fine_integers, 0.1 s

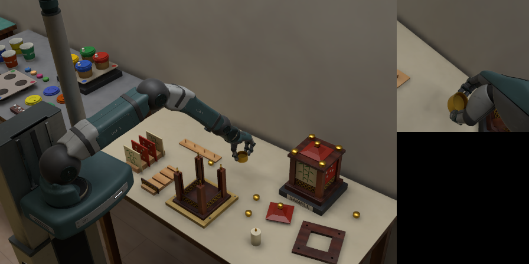R 206 689 114, 0 1 -100, 23 97 1, 40, tips 15 19 124, 24 73 125, 6 74 125. Base. Camera 1090 -585 1361, -53 61 -59, 79 61 -7
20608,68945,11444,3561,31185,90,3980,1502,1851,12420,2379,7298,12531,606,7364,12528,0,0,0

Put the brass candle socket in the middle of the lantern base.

19712,64737,15034,3561,31192,-22,2523,1593,2573,12292,2330,6904,12475,585,7045,12447,-1,0,6
